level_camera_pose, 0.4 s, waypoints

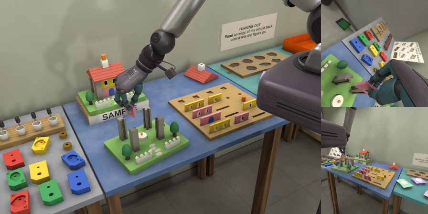R -126 506 847, -15 96 24, -85 0 -52, 4, tips 14 35 125, 24 53 126, 6 55 125, -10 42 59, -21 41 54. Base. Camera 671, -2 52 85, 100 4 0
R468626462485596524415500448004t500500500i500500500m500500500r500500500l500500500 B500500500

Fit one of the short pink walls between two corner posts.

R464631459484596523419500441000t501508497i499495498m500497499
